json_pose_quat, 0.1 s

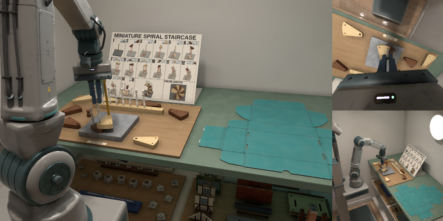R 441 62 148, -2 1 -100, -38 92 1, 6. Camera -319 -363 511, 87 22 -44, 23 -97 -3
{"arm": {"position": [0.441, 0.062, 0.148], "rotation": [0.011, 0.194, -0.981, -0.005], "gripper": 0.006}}

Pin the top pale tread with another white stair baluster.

{"arm": {"position": [0.441, 0.062, 0.146]}}
